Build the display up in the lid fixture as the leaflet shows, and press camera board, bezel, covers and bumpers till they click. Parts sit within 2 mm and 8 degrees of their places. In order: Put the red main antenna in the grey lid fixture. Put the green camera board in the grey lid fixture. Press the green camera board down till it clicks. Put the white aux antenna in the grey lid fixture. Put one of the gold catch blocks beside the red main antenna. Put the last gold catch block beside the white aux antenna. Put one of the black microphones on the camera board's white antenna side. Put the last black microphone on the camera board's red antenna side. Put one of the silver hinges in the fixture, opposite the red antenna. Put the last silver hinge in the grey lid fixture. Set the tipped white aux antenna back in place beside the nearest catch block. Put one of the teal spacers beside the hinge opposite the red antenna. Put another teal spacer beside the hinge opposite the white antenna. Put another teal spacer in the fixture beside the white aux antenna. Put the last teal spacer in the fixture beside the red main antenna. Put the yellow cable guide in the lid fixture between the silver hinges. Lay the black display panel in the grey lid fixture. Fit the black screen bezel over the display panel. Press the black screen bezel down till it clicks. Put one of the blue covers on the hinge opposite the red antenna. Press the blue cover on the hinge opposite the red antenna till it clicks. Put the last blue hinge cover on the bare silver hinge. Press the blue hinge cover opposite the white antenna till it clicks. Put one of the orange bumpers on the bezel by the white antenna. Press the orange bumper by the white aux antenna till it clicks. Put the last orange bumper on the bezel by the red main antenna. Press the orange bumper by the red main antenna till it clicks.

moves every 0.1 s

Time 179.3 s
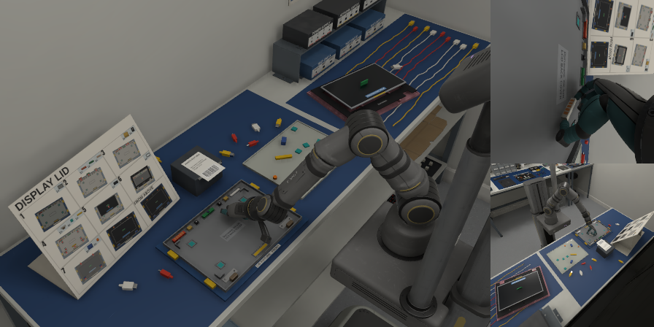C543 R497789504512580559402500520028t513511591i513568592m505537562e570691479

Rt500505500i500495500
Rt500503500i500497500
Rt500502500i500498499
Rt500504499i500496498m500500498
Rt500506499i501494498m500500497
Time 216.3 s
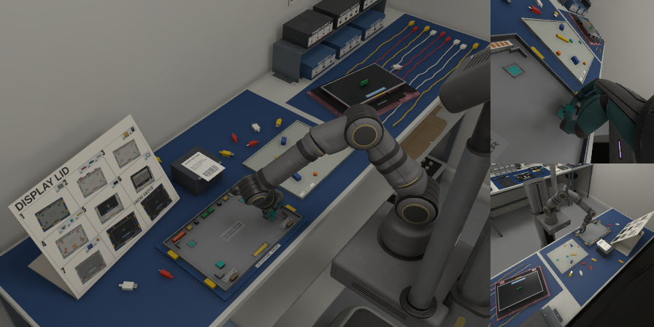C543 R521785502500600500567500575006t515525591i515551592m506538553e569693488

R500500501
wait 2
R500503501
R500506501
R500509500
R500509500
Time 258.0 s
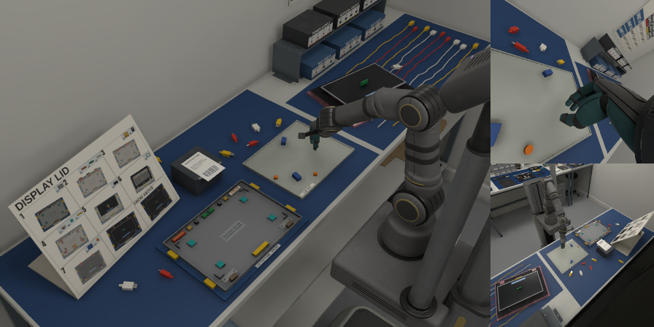C543 R557771565500600503492497600015t513525605i518554606m504553605e600679488

R534499571502483501500
R534499570502483500500
R534499570502483500500
R534499570502483501500
R533499567501484502500
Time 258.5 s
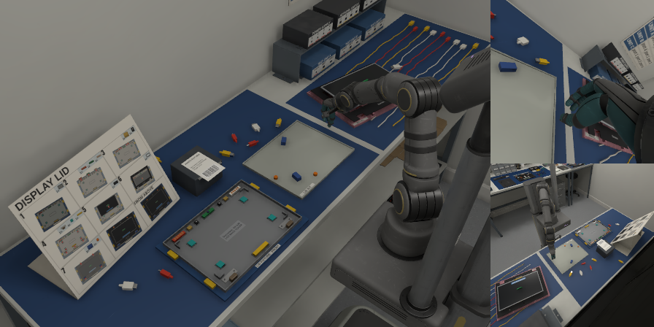C543 R570771594500600505468495595015t513525605i518554606m504553605e606685506

R530499561501485502500
R523498548501488502500
R516499534501491501500
R509499519
hold
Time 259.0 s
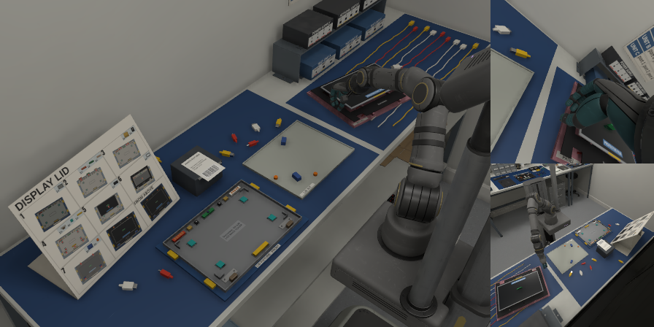C543 R580771614497600506453494588015t513525605i518554606m504553605e620696521

hold
hold
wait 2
R499500499
R498500499
hold
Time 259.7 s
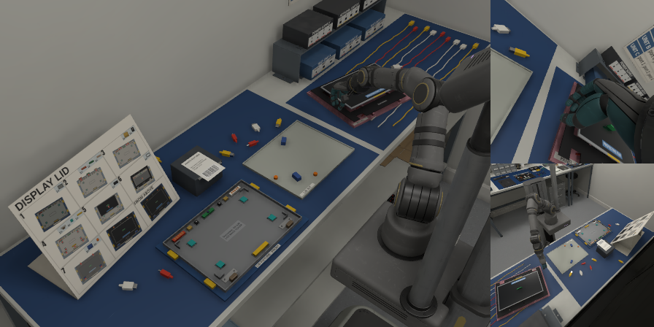C543 R580771614497600506453493588015t513525605i518554606m504553605e620696521

hold
hold
hold
B500493500
B500479500
R501501501 B500462499
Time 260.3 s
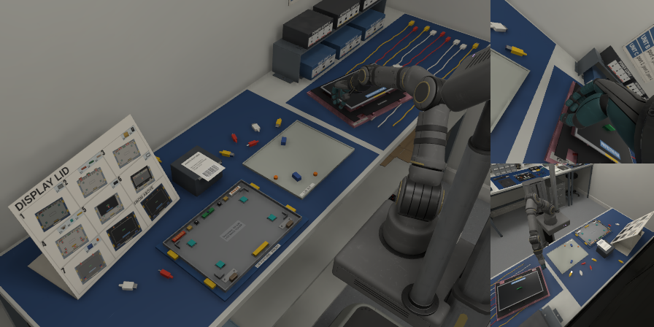C543 R582771617497600506453493588015t513525605i518554606m504553605e622696524

B500449499
B500441499
B500440499
B499444499
B499454499
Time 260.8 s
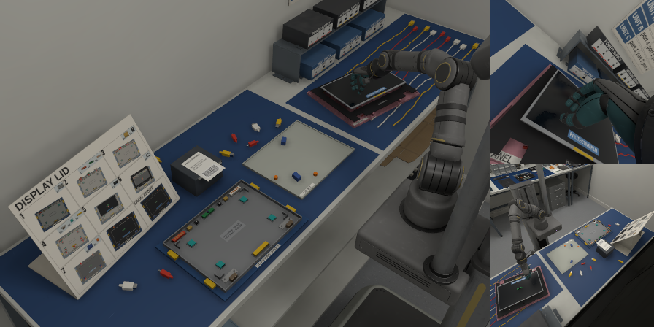C543 R602771640497600506453493588015t513525605i518554606m504553605e641696545

B500468499
B500485500
hold
hold
hold
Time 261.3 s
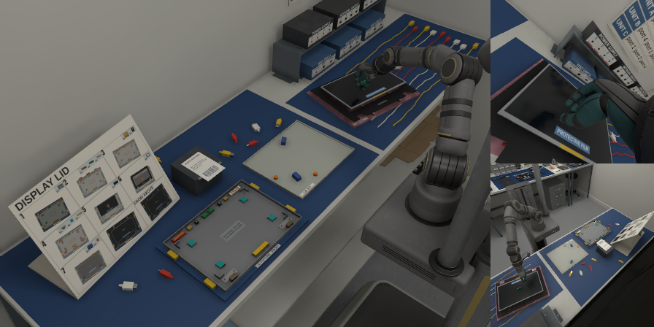C543 R606771643497600506453493588015t513525605i518554606m504553605e646696551

hold
hold
hold
R503500507500498500500
R507499515500496500500
R513499530501493500500
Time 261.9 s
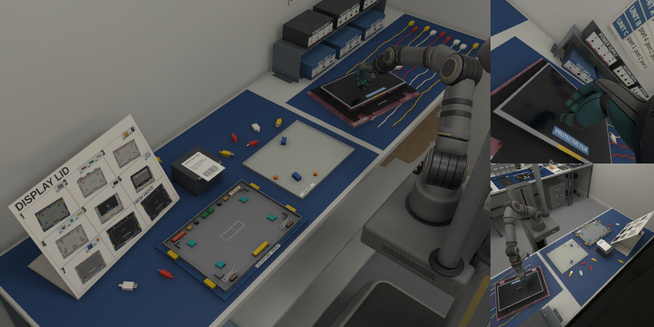C543 R607771645497600506452493587015t513525605i518554606m504553605e647698552

R517499540501490500500
R517500539501491501500
R514501530501492501500
R508500517
hold
